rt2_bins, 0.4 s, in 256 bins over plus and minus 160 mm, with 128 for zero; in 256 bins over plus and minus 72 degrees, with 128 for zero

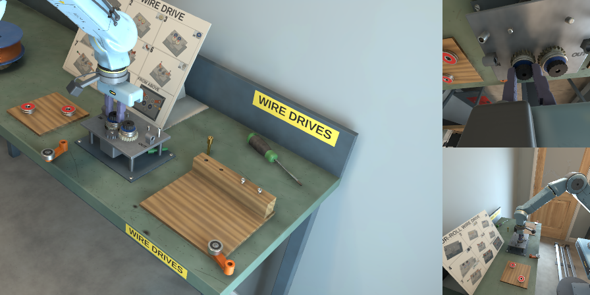R 627 103 91, -2 0 -100, 7 -100 0, 24. Base. Camera -2 -619 707, 68 44 -59, 62 -77 14

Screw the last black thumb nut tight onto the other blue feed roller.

0 131 127 128 128 128 98 255 128 128 128
